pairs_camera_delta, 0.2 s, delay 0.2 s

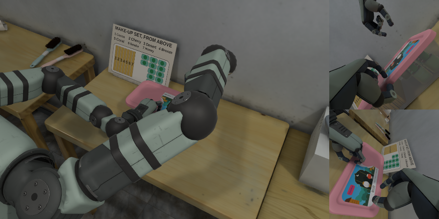R 91 -49 935, 1 70 71, -55 -59 59, 12, tips 13 22 104, 13 57 105, 6 37 62, -8 34 55. L -29 16 993, 29 24 93, -42 90 -10, 10, tips 17 -22 92, 18 -52 92, 5 -38 53, -8 -36 47. Base. Camera 795, -1 -70 -71

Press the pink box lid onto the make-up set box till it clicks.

R: position x=+33 y=+6 z=-24 rotation rx=-0.1 ry=+0.1 rz=+0.0 grip=-1 thumb thumb_x=+0 thumb_y=+0 thumb_z=+0 index index_x=+0 index_y=+0 index_z=+0 middle middle_x=+0 middle_y=+0 middle_z=+0 ring ring_x=+0 ring_y=+0 ring_z=+0 | L: position x=-20 y=-19 z=-29 rotation rx=-1.4 ry=-0.6 rz=+0.7 grip=+11 thumb thumb_x=-3 thumb_y=+7 thumb_z=-2 index index_x=-3 index_y=-11 index_z=-1 middle middle_x=+0 middle_y=+1 middle_z=+6 ring ring_x=+0 ring_y=+1 ring_z=+5 | base forward=+0 left=+0 turn_left=+0.0
